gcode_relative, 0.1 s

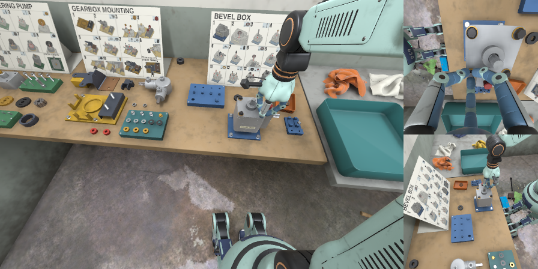R 395 -2 144, 0 0 -100, 82 -57 0, 6, tips 0 -11 147, 10 6 146, -10 6 146. Camera 48 210 560, 53 0 -85, 0 -100 0

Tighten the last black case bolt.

G91 G1 X0.0 Y0.0 Z0.0 A0.0 B0.1 C-12.7 S0.0
